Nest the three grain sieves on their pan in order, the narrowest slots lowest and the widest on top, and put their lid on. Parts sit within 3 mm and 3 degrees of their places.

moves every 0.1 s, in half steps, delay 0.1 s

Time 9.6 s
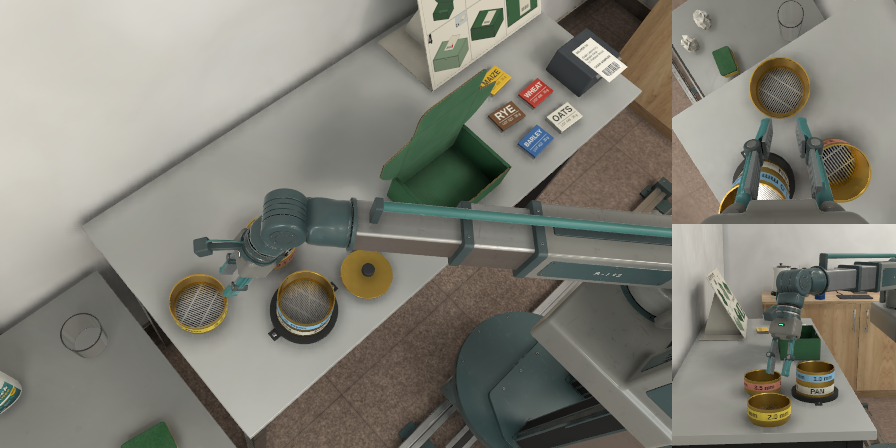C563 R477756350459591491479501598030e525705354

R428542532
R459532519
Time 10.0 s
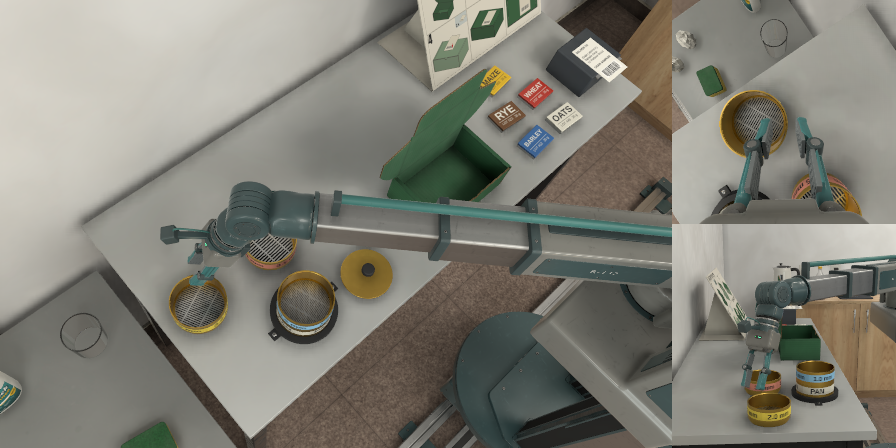C563 R463762356457590492482500598030e513711359

hold
hold
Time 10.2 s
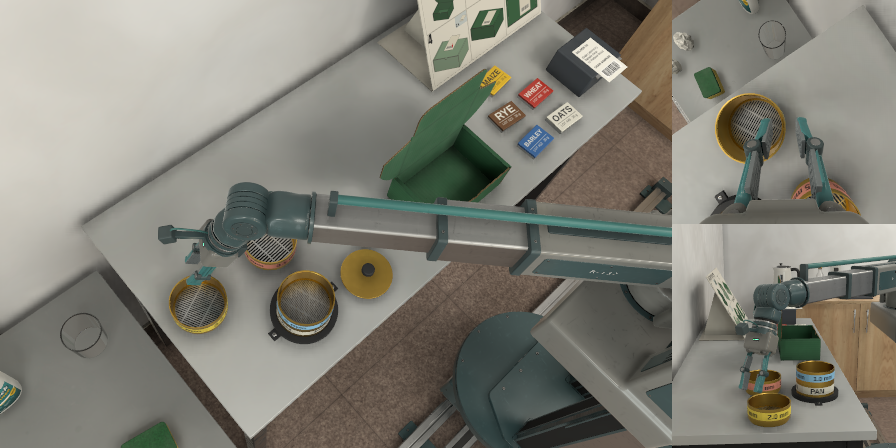C563 R462762356456589492482500598030e513711359

R498514499
R498530499500500500497
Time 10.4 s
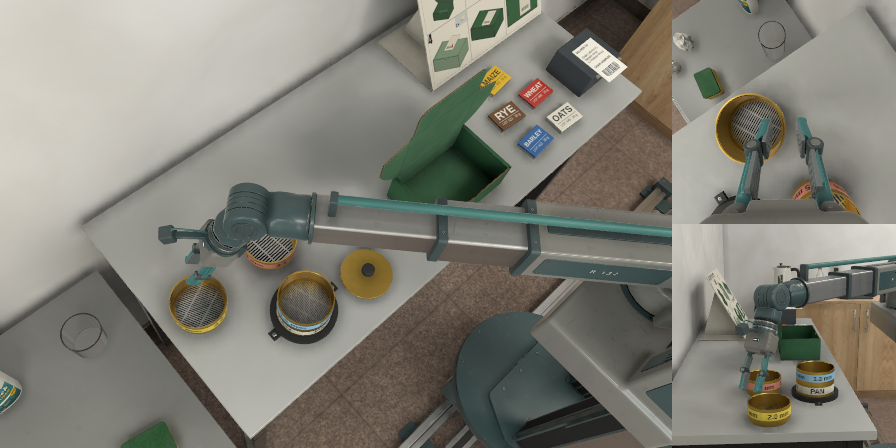C563 R462763356456589492482500598030e513712359

R498544499
R500548500500500500496
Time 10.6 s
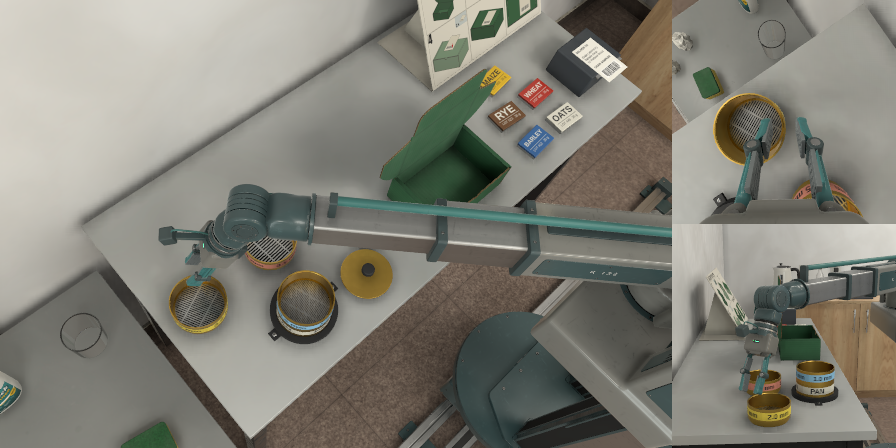C563 R462764356456589492482500598030e513713359

R500544500
R500536500
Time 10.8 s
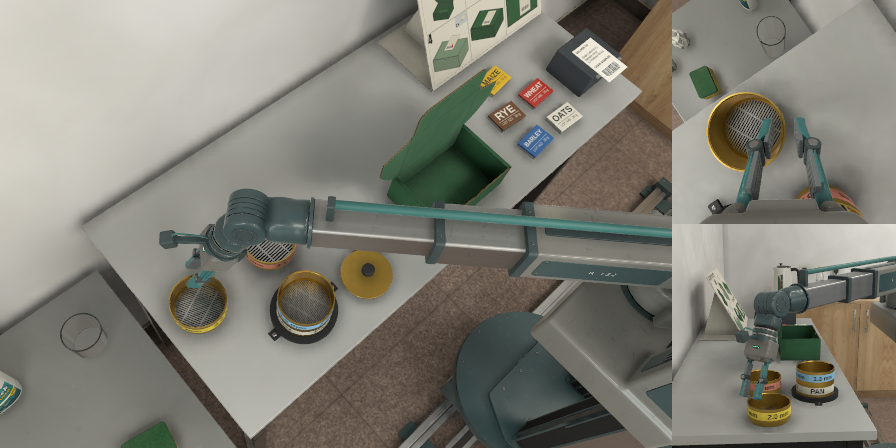C563 R462768356456589492482500598026e512716359

R500522500
hold
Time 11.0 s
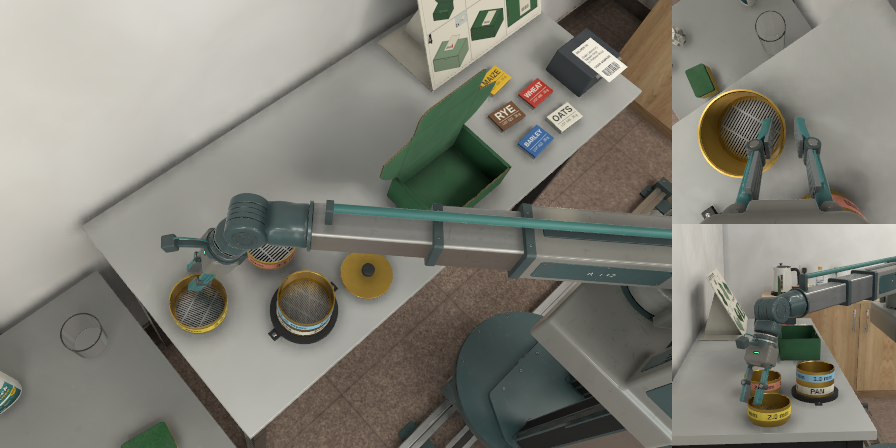C563 R462771356456589492482500598026e512719359

hold
R500502500500500500474
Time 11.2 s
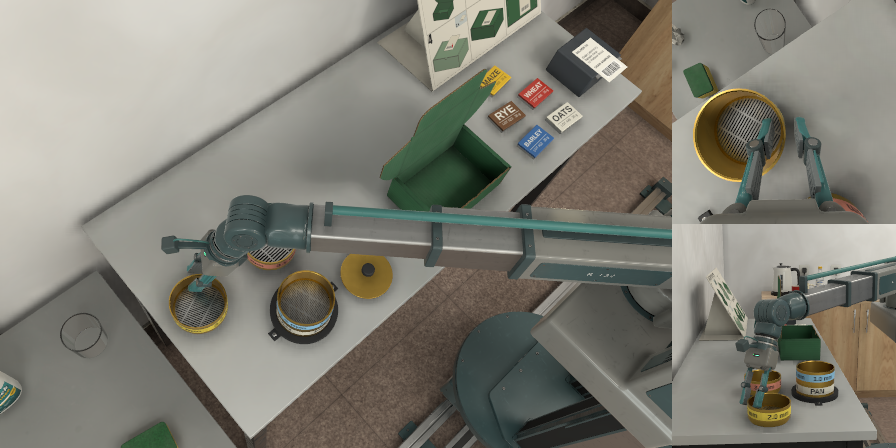C563 R462772356456589492482500598026e512720359

hold
hold
